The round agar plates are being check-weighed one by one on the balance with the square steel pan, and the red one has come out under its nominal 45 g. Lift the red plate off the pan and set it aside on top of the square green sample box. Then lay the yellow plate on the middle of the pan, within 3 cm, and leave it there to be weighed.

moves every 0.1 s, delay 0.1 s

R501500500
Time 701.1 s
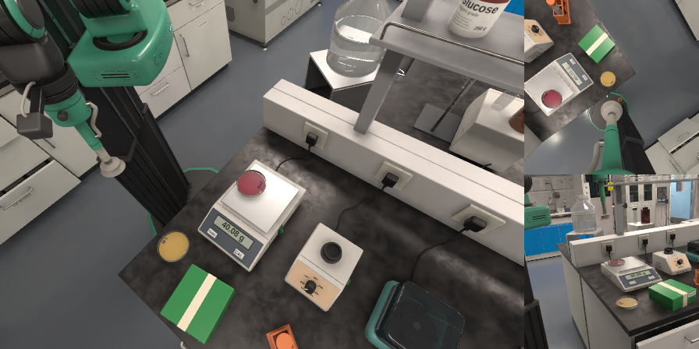C558 R425600317497600492407495464040e412494391

R507505503499498500500
R517512509498494500500
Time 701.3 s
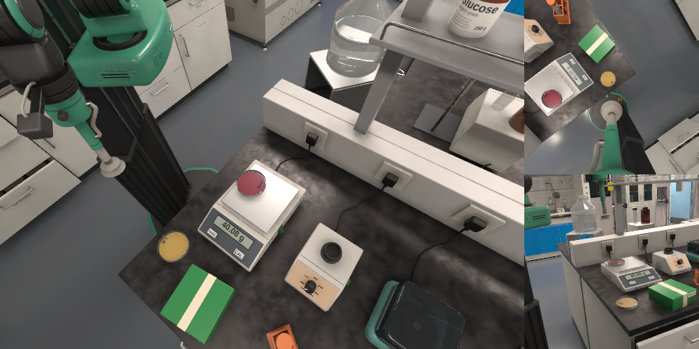C558 R425600317497600492407495464040e412494391

R527519516497489499500
R535524520497486498500
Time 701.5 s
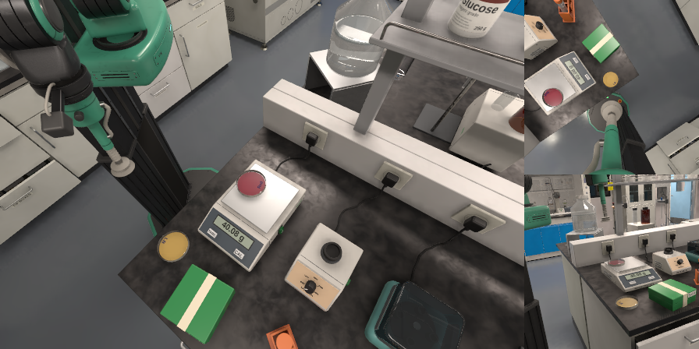C558 R429603320498600490409494459040e413494392

R538527522496484498500
R539528523496483498500
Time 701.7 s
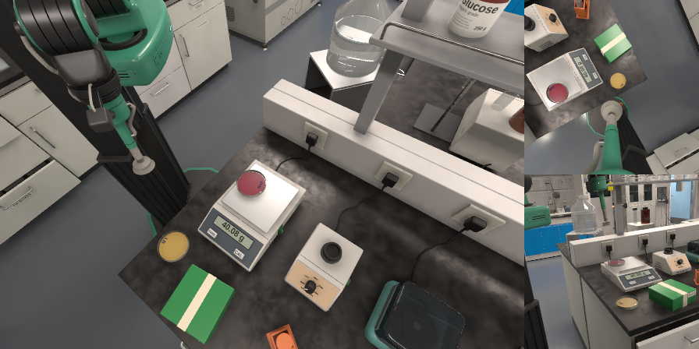C558 R437609324500599488414494449040e414494392

R539529523496483497500
R539529522496483497500
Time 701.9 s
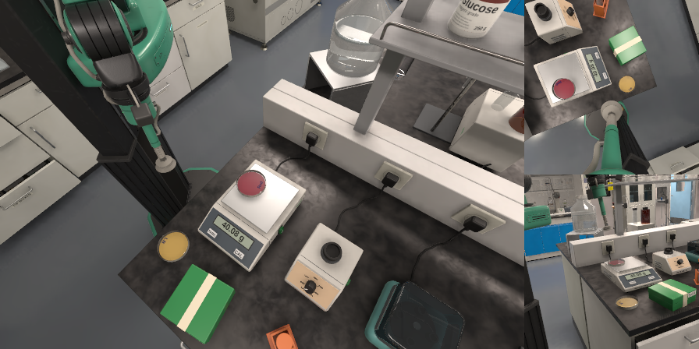C558 R443613328502599485419493441040e416494393

R539528522497483497500
R539528522497483496500
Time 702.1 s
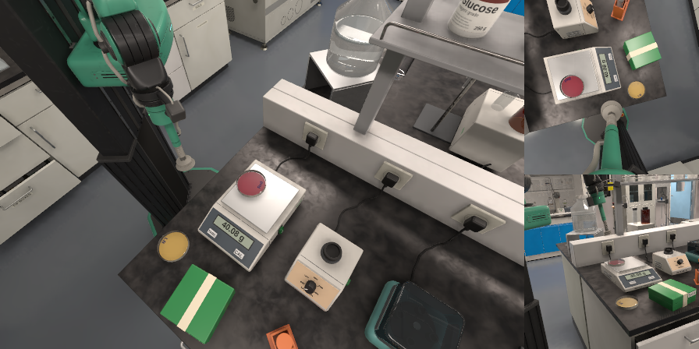C558 R454621334506598482430492429040e419496392

R539528522497483496500
R539528523497484496500
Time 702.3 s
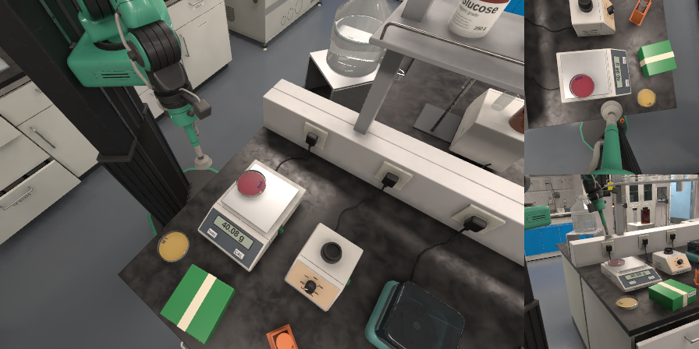C558 R462627338511598481439492421040e422498391

R539529522497484496500
R537531519498485495500
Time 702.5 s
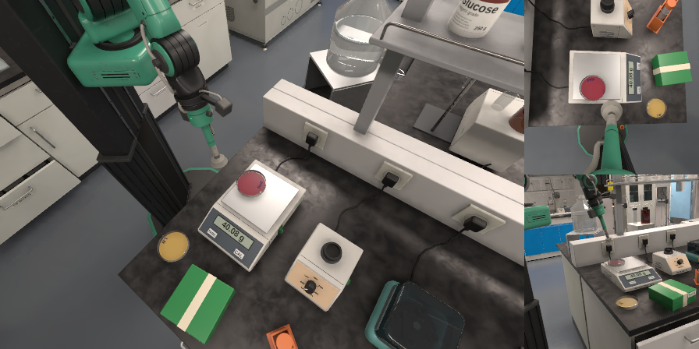C558 R471633343515597480449491415040e427501389

R532532514498488495500
R526532509498491496500e527520488
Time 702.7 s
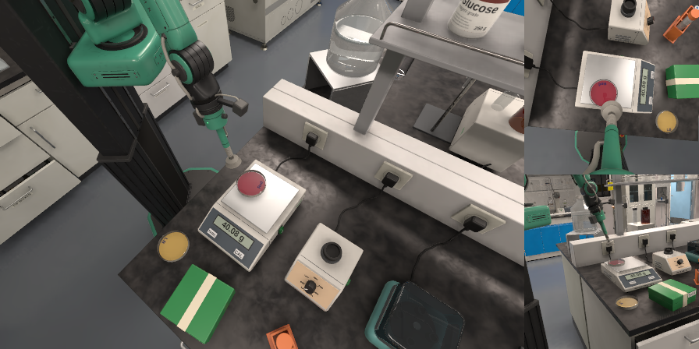C558 R478640347520596481458491410040e432505387

R519528504498495497500
R512522500499497497500
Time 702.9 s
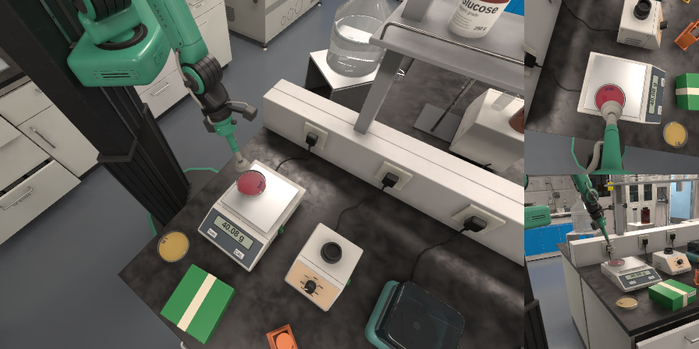C558 R483647348523595481463490408040e438510384

R505514499499499498500
hold
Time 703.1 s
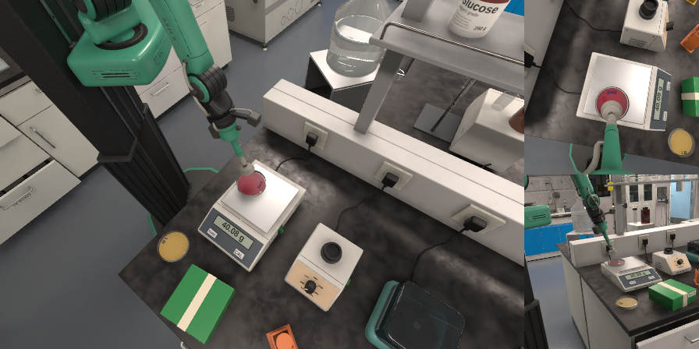C558 R485651348525595480464490407040e441514382

hold
hold
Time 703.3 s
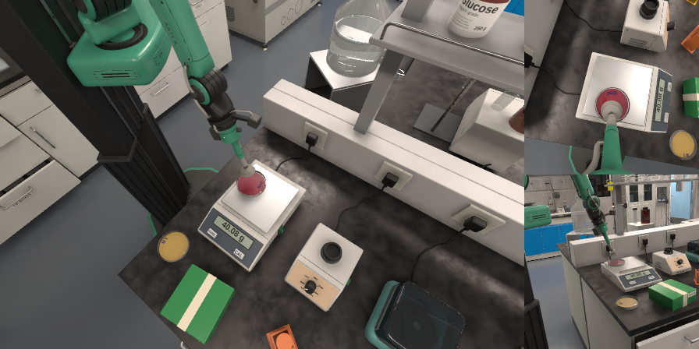C558 R485652347525595480464490407040e442515382

R501501500
R502511497501500501500
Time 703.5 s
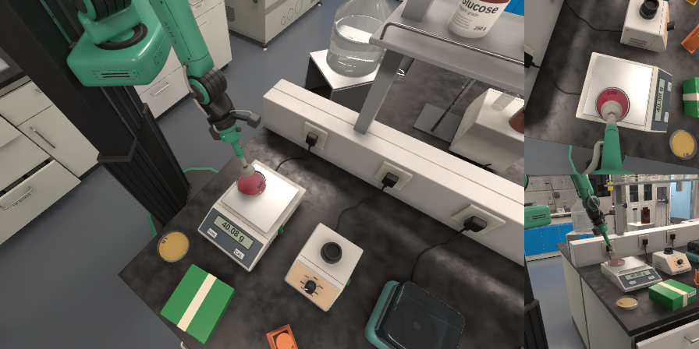C558 R485652348526595480464490407040e442515382

R502521495501501502500
R503524494
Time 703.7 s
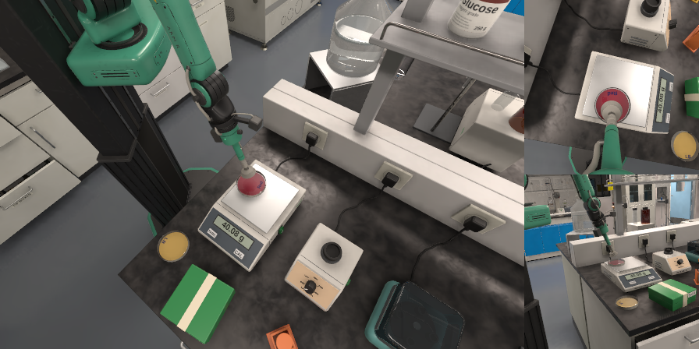C558 R486654347525595480464490407040e443516381

R504522495501500501500
R503517496
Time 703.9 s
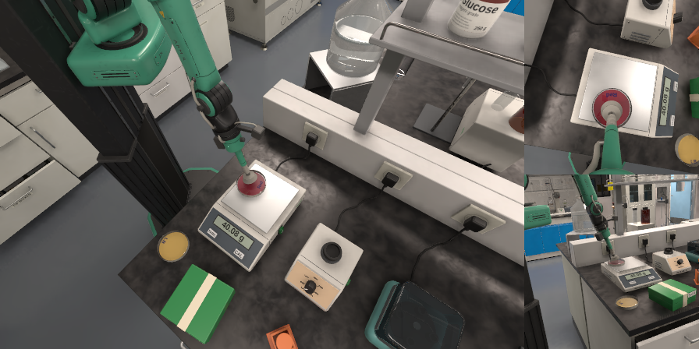C558 R487660346524595481463491407040e445521379

R502512497
R500507499e501507499
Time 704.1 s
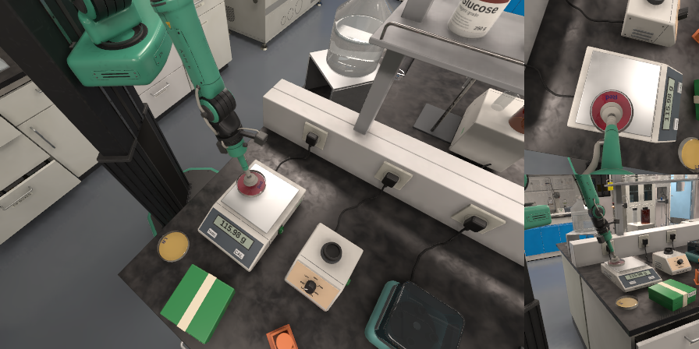C558 R488663345523596481464491407040e448524377

R500503500500500500500
hold
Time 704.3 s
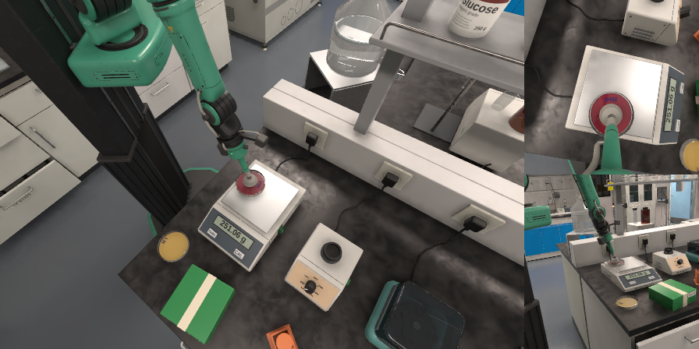C558 R488665345523596482464491407040e448526376

R499500500500501500460
R499501500
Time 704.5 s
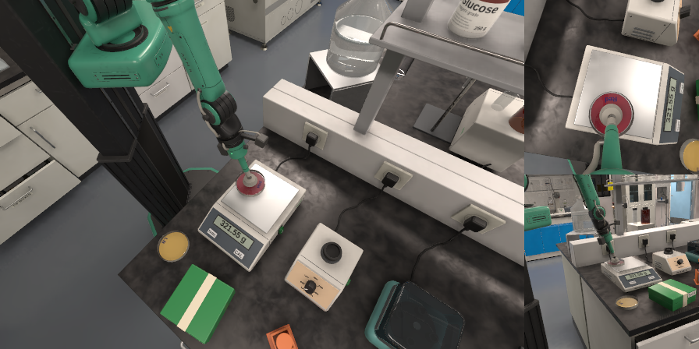C558 R488665345523596482464491407040e448526377

R499501500500500500500
hold
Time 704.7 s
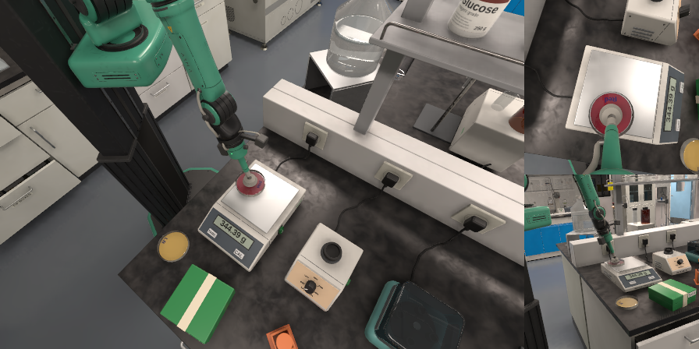C558 R488665345523596482463491407000e448526377

hold
hold
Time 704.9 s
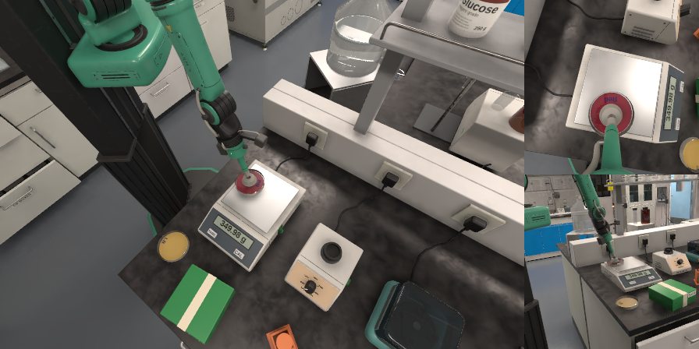C558 R487664345522596482464491407000e448526377

R504499498
R503491498
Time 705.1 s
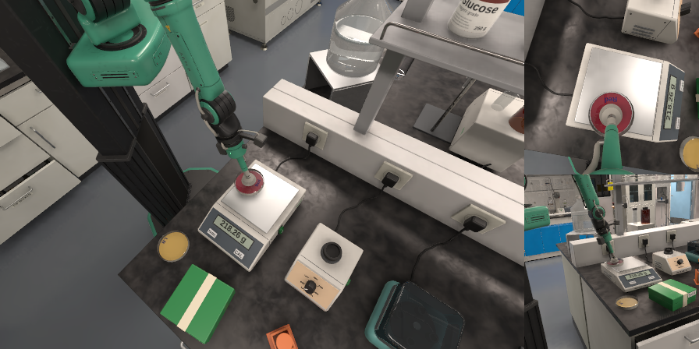C558 R487664345522596482464491407000e448526377

R501481498499500499500
R500474499499500498500
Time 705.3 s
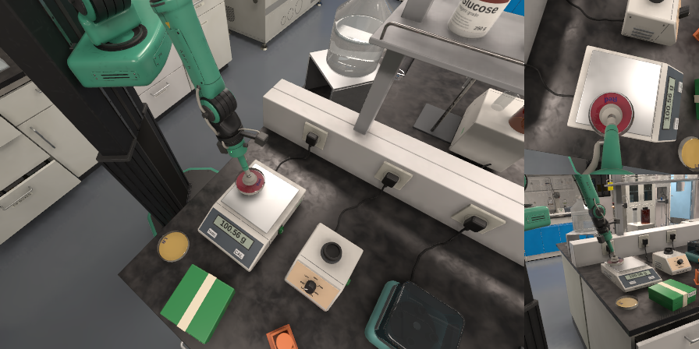C558 R488663345522596482464491407000e447525377

R500474499
R501484498499500499500
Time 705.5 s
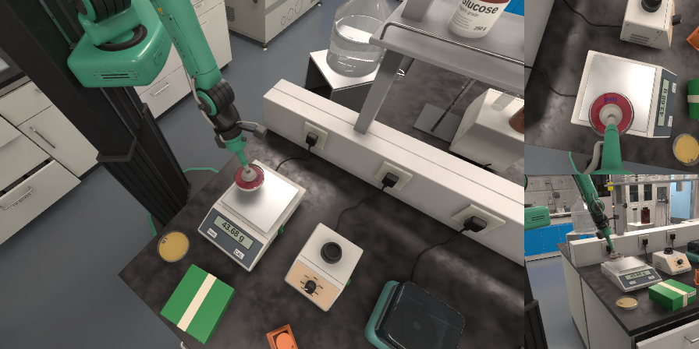C558 R487657345523596482464491407000e445521379

Re506488495
Re508492493
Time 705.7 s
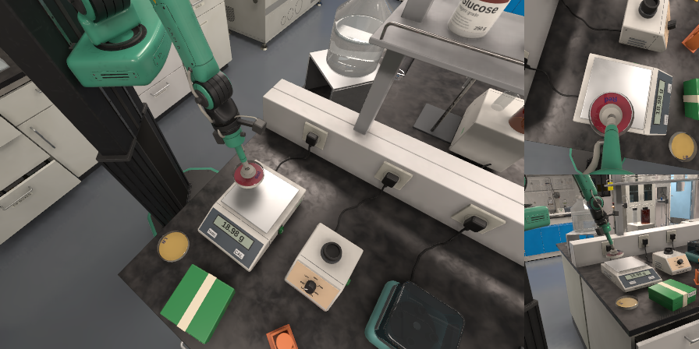C558 R487653345523595481464491407000e444518380

R502501499
R501500499499500498500
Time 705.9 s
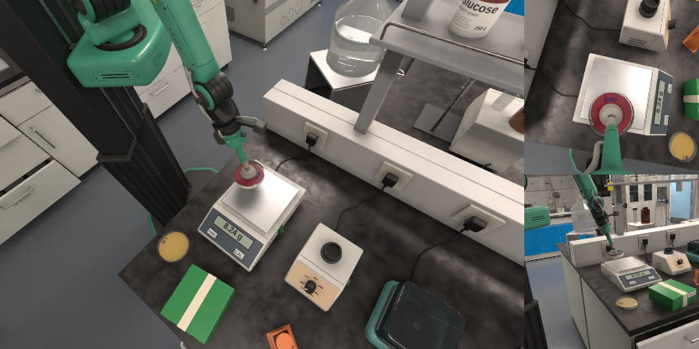C558 R487653345523596481464491407000e444518380

Re508492494
R501501499
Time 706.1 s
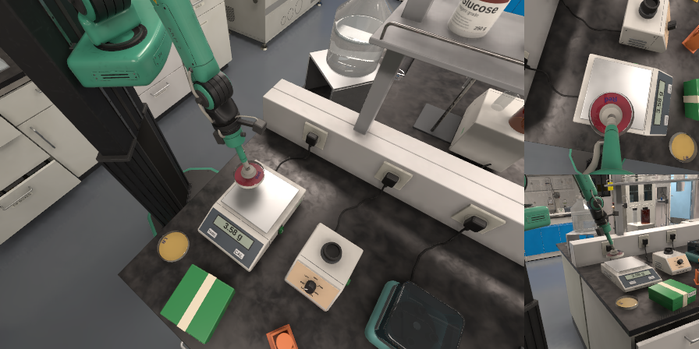C558 R487653345524595481464491407000e443518380

R501501499499500499500
hold
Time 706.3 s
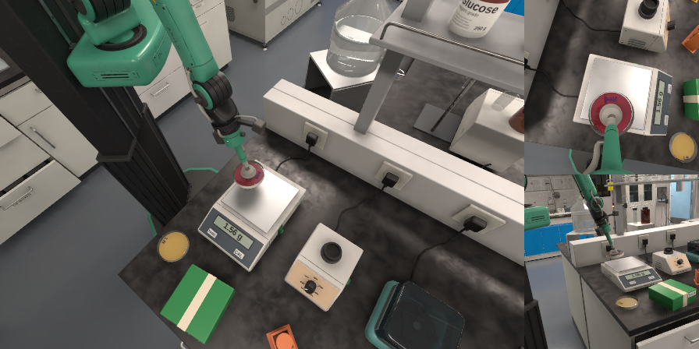C558 R487653345524595481464491407000e443518380

hold
hold
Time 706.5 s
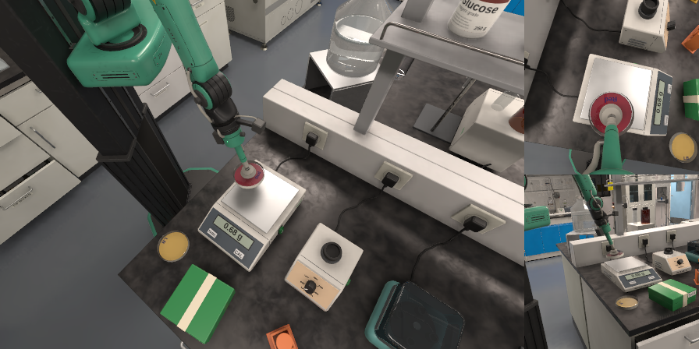C558 R487653345524595481464490407000e443518380

hold
R502501498
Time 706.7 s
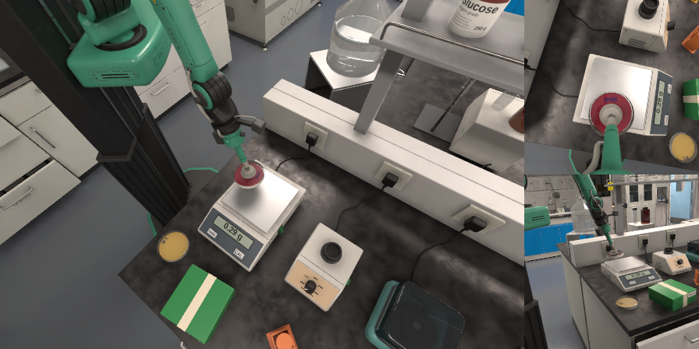C558 R487653345524595481464490407000e443518380

R503501497
hold
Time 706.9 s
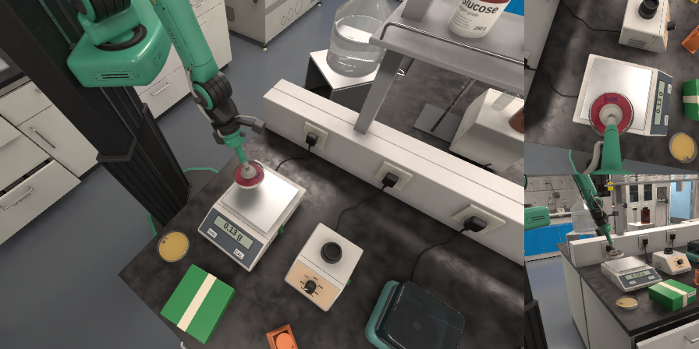C558 R487653345524595481464490407000e443518380

hold
hold
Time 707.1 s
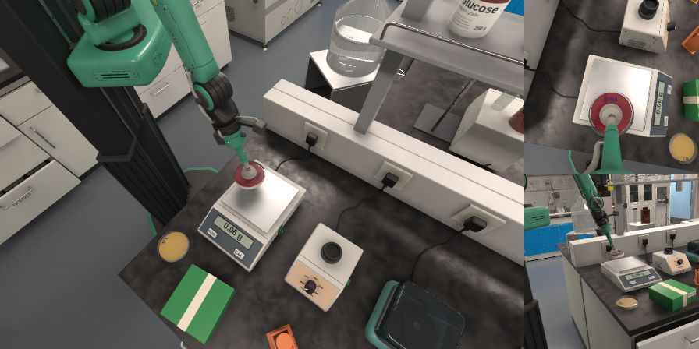C558 R488653345524595481464490407000e444518380

R496501486499504499500
R491501472499508499500
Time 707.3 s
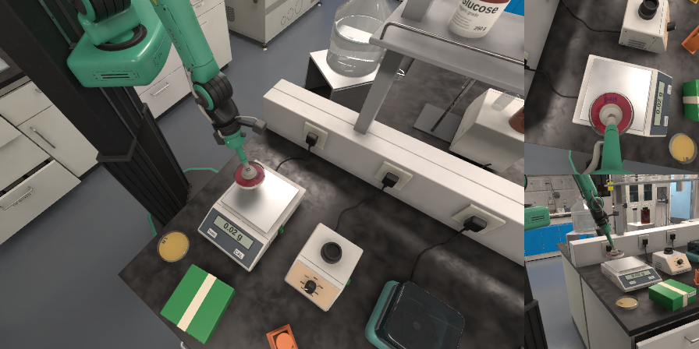C558 R487653344524595480463490408000e444518380

R486501460499511499500
R482500451498513499500
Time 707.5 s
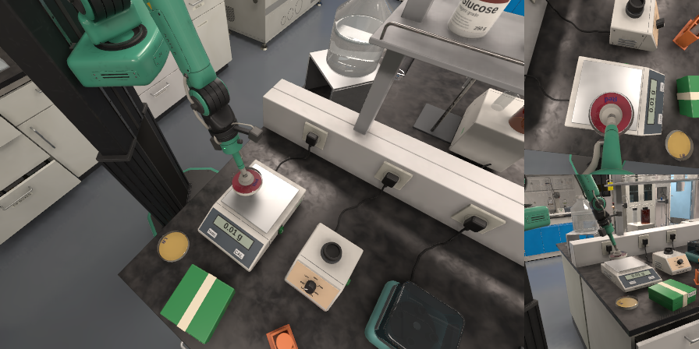C558 R486653340523595479458491410000e443518378

R480500447498513499500
R479500447498512499500
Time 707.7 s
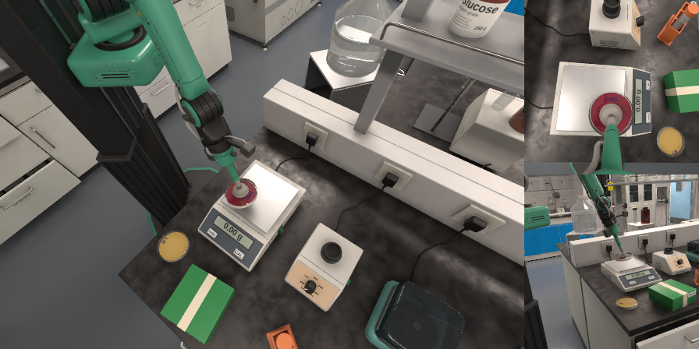C558 R482653330522595477450491414000e441520374

R479500447499512499500
R480500447499512500500
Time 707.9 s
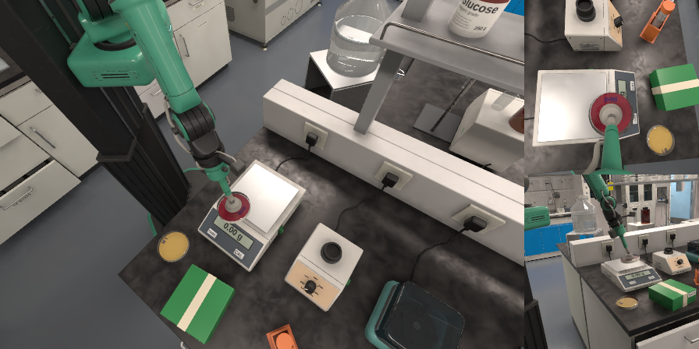C558 R476653317519595474441491420000e439521369

R481500448498511500500
R481501449498510500500
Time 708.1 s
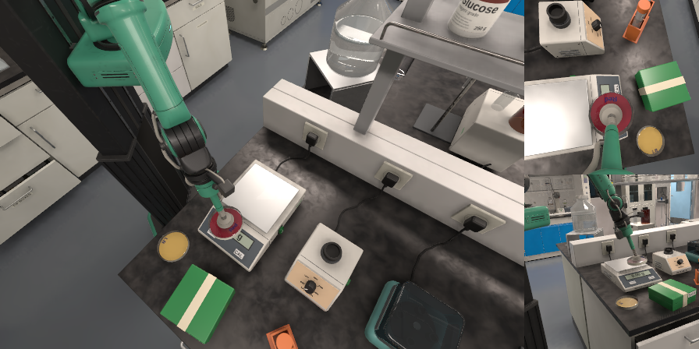C558 R472653306517595473434491425000e437523364

R480501449499509500500
R480501449499509500500
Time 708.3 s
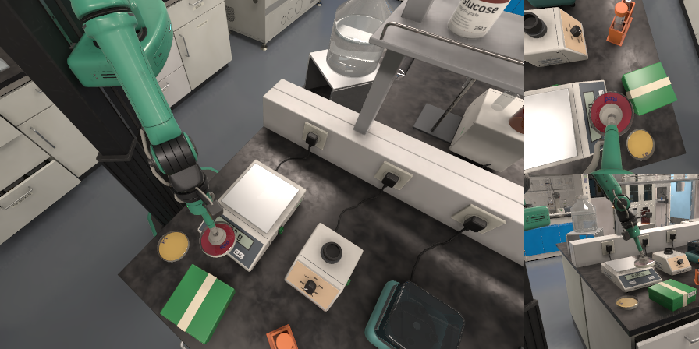C558 R469653298516595472430491429000e435526359

R482501450499508500500
R483504452499508500500
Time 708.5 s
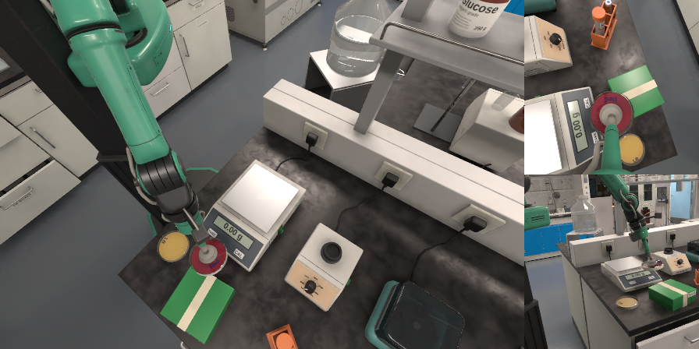C558 R463654285513595472424491435000e433530354

R485510457500507500500
R487516464500505501500
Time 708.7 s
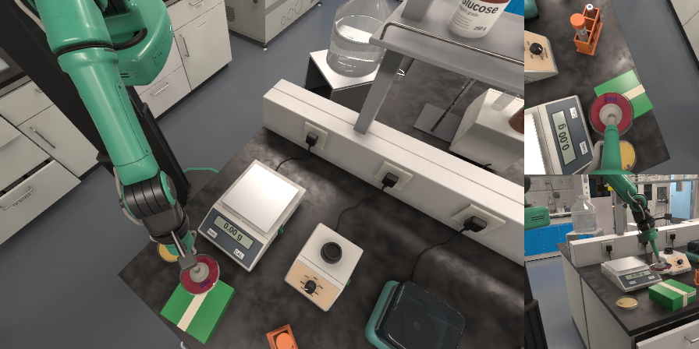C558 R459655275511595472421492439000e432534349

R491522474499503501500
R495526483499502500500
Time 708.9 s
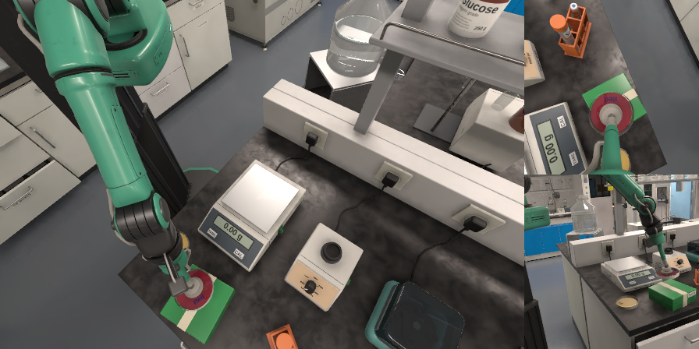C558 R456658268510596473419492442000e431540344

R499525491
R501521495
